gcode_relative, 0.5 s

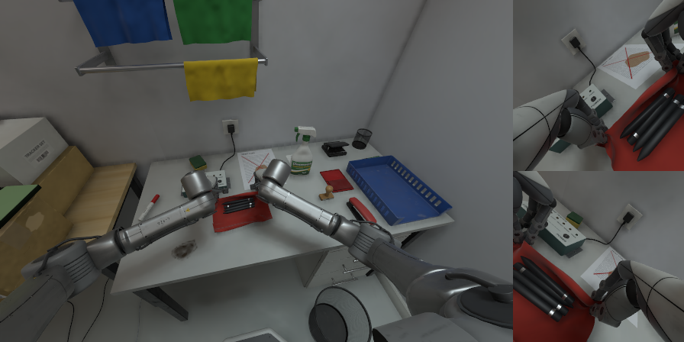R 669 -143 778, 0 0 -100, 99 14 0, 0, tips 17 41 134, 27 52 135, 3 50 135, -11 50 131. L 670 56 779, 1 -1 -100, -99 13 -1, 0, tips 17 -42 136, 25 -56 136, 9 -54 136, -11 -52 132. Base. Head -11 43. Camera 138 -17 1412, 71 -15 -68, -20 -98 0

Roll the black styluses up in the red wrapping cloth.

T1 G91 G1 X-18.3 Y0.1 Z4.0 A0.6 B-2.3 C0.1 S0.0
T2 G91 G1 X-18.7 Y-0.6 Z3.9 A-0.2 B-2.2 C0.1 S0.0
